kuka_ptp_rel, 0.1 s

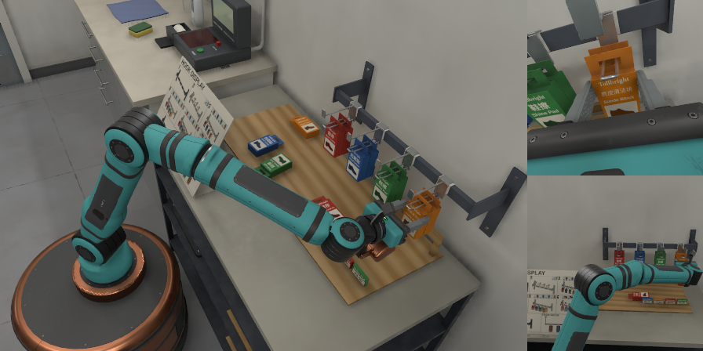R joints 67 21 85 97 52 72, 583 -800 224, 96 -26 -8, -26 -96 0, 57. Base. Camera -208 -1056 1031, 51 51 -69, 72 -69 3

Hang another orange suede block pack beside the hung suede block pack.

PTP_REL {A1 0.00, A2 0.05, A3 -0.09, A4 -0.09, A5 -0.02, A6 0.11}
GRIP(69.1)
